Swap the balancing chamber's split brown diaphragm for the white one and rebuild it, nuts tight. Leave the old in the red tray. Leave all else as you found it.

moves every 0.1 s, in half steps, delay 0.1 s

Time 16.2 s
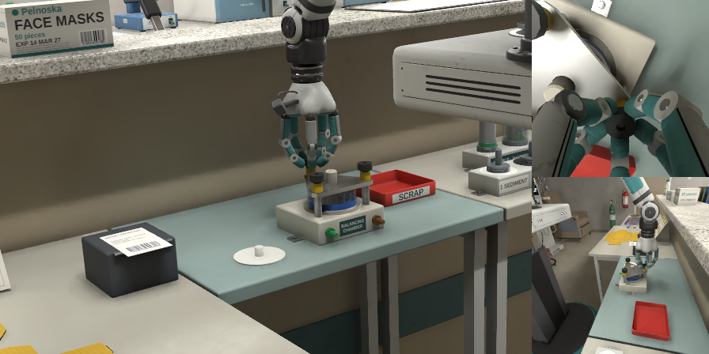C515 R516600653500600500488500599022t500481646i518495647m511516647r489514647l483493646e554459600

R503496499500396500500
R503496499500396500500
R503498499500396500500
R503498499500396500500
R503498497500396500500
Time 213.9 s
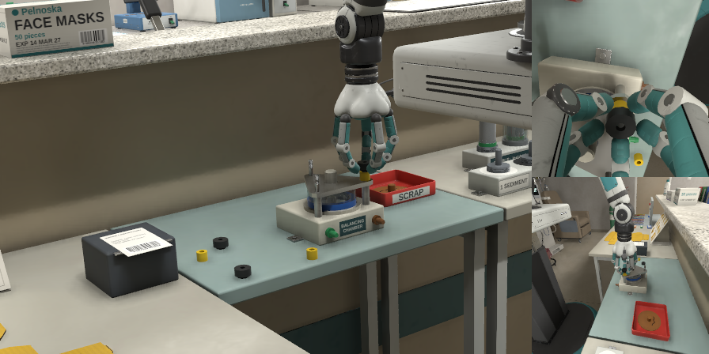C515 R540600641500600500488500401033t500476646i523493647m514519647r485520647l477492647e565448598

hold
R502498501500496500500
hold
hold
Rt500501500i498501499m499498499r501499500l503501499
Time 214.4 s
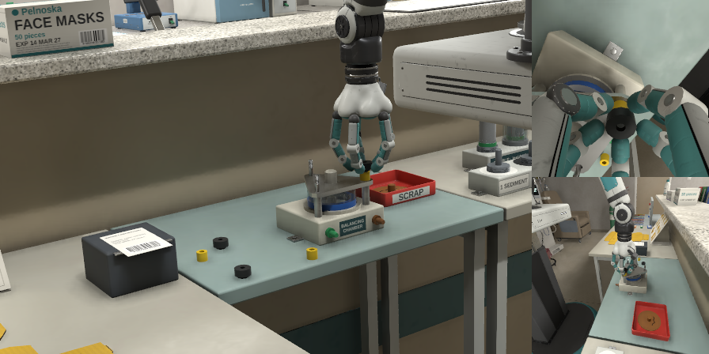C515 R540600641500600500517500401033t500476646i523493647m514519647r485520647l477492647e565448598

R503498499502504501500t500504500i494502499m497495499r503496500l506502499
R503498499502510501500i495502500m497496500
R503498499500522500500t500504500i496501500m497496500r503496500l505502500
R503500499500554500500t500504500i501500500m500501500r503496500l499500500
R503500499500586500500t500504500r502498499l500500499
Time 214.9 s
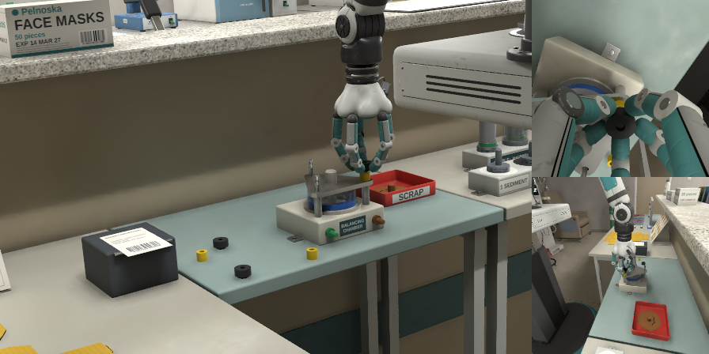C515 R540600641500600500504500400025t500480646i519494647m513516647r488517647l480494647e565448598

R501500498500600500500t500501499i496502498m497497498r502497498l505501498
R503500499500604500500t500504497i491503496m493492496r504493496l511503496
R503500499500604500500t500507495i486504494m490488493r506489494l514504494
R503498499499604502500t500508496r506489494l513504493
R503498499500606500500
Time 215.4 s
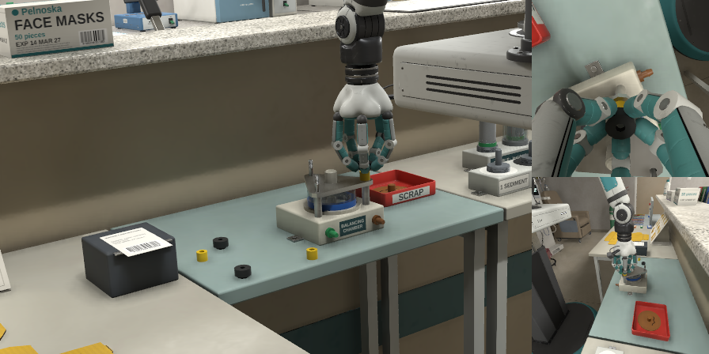C515 R540600641500600500423500437022t500481646i518494646m512515646r489515646l482494647e565448598

R502498501500608500500l513505493
R500498500500610500500
R502498501500610500500
R503498499500610500500
R503498499502610501500
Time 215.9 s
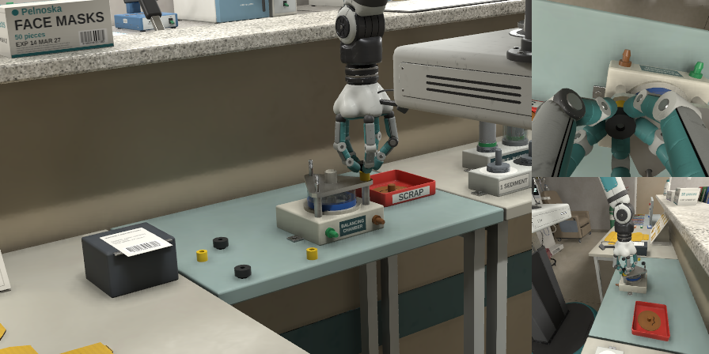C515 R540600641500600500405500530022t500481646i518494647m512515646r489515646l482494647e565448598

R503498499502610501500
R502498501500610500500
R502498501500610500500
R502498501500610500500i488504494l513506493
R503498499499608502500
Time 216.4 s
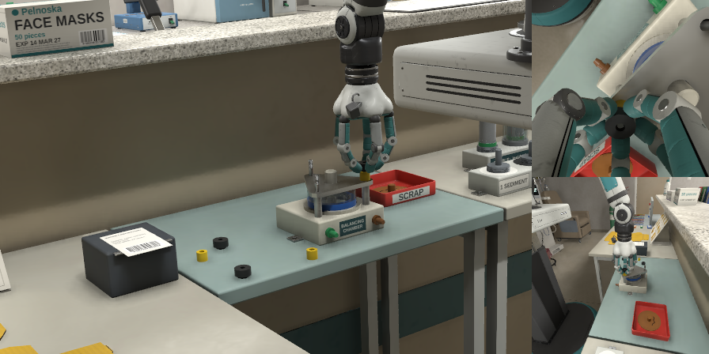C515 R540600641501600500475500597022t500481646i518494647m512515646r489515646l482494647e565448598

R503498499499610502500
R502498501500610500500
R502498501501610498500
R503498499502610501500
R503498499502610501500
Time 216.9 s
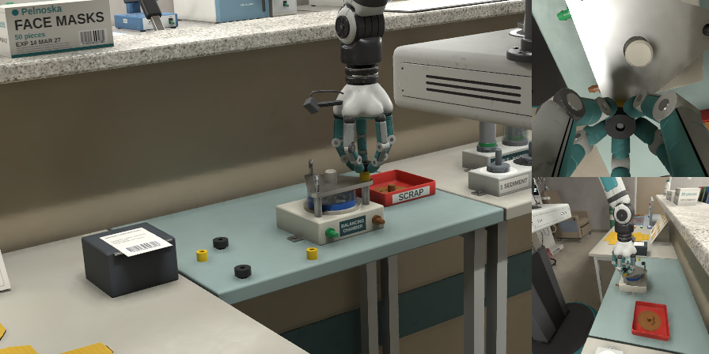C515 R540600641500600500569500573022t500481646i518494647m512515646r489515646l482494647e565449598

R502498501500608500500
R502498501500606500500
R503498499500604500500
R503498499500604500500
R503498499500604500500
